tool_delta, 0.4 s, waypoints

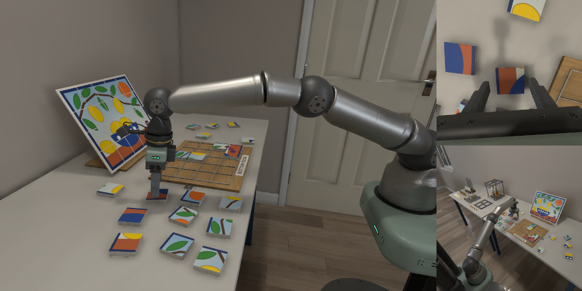R -157 372 614, -10 99 -1, -12 0 99, 66. Base. Camera 415, 1 38 92, 100 -2 0

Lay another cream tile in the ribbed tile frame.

R496502522500500505500 B500500500
